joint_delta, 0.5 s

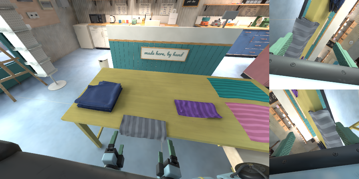R joints 61 30 -117 131 -46 -114 24, 318 -120 843, 95 -4 -29, -28 24 -93, 100. L joints 12 31 -66 131 -66 -76 -1, 320 120 846, 95 4 -30, 28 25 93, 100. Torso joints 450. Base. Head 9 43. Camera 170 12 1369, 72 11 -68, 15 -99 0

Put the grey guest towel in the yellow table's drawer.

R416493496331309550450500 L515506451328286524621500 T499 B500500500
